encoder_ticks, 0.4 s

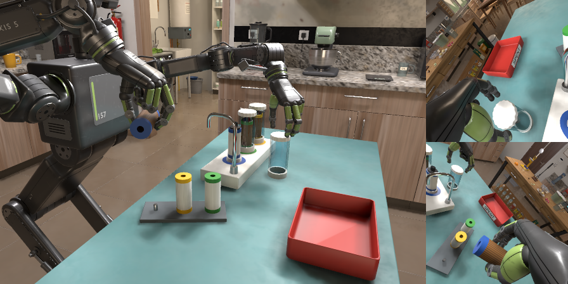R joints 146 68 -116 113 105 -72 22, 424 -270 252, -1 0 -100, 92 39 -1, 30, tips 15 22 124, 24 67 125, 6 67 125, -10 43 56, -22 41 51. L joints 102 34 -92 75 99 -60 0, 606 117 149, -1 0 -100, -74 67 0, 65, tips 15 -7 124, 23 -87 125, 6 -87 125, -10 -40 66, -21 -39 60. Torso joints 342. Base. Camera 776 -760 432, -38 86 -35, 92 40 1
3709,2821,726,3337,3246,1225,2299,30,15,22,124,24,67,125,6,67,125,-10,43,56,-22,41,51,3207,2434,1004,2906,3173,1362,2049,65,15,-7,124,23,-87,125,6,-87,125,-10,-40,66,-21,-39,60,342,0,0,2048

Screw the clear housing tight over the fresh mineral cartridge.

3709,2821,726,3337,3246,1225,2299,15,16,37,121,22,60,123,6,59,122,-11,43,56,-21,41,51,3187,2439,1000,2919,3157,1382,2055,52,15,-14,124,23,-79,125,6,-79,125,-10,-40,66,-22,-39,60,342,0,0,2048
